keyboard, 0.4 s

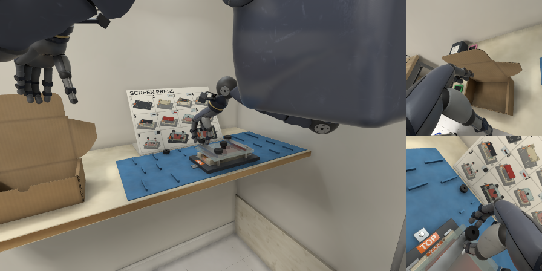R -11 225 740, -1 100 -1, -75 0 66, 35, tips 15 22 124, 24 72 126, 6 71 125, -10 40 65, -21 39 59. L -340 33 475, 0 100 0, 90 0 -44, 96, tips 15 12 123, 21 -106 124, 4 -106 125, -13 -107 122, -28 -104 102. Camera 301, -1 27 96, 100 3 0

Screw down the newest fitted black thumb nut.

R> a12 s20 i1 l1 ring 0 0 1
